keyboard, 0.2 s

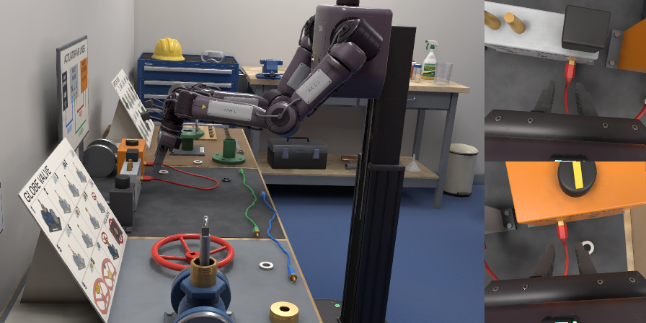R -255 535 1931, -31 95 -1, -3 0 100, 32. L -239 536 1758, -31 95 -4, -15 0 99, 32. Base. Camera 627, 2 28 96, 100 -5 0

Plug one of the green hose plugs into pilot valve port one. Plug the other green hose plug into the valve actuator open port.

R> d31 r18 w6 e7 L> d33 r17 s18 q7
